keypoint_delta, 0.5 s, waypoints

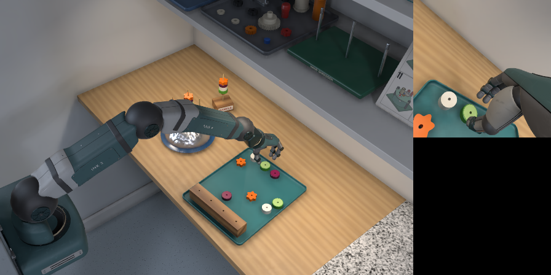R 195 1265 1200, 2 100 1, 86 -2 50, 39, tips 15 20 124, 22 74 125, 4 74 125. Camera 1316, 0 70 72, 100 1 0

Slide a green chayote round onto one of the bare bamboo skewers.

R498524499500501500500501500t500499500i500500500m500500500
